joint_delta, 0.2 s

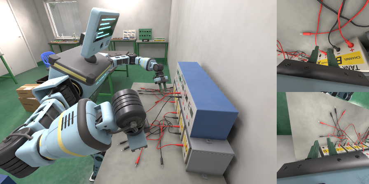R joints 133 73 -81 91 113 -103 2, 475 -429 1065, 3 34 -94, -38 88 30, 28. L joints 113 55 -89 93 100 -57 -27, 599 250 885, 27 -46 -85, 86 51 0, 28. Torso joints 378. Base. Camera 529 -728 1444, -13 85 -51, 99 14 -3

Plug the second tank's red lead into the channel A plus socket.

R501500501499500499500500 L481470533454579421289500 B500500500
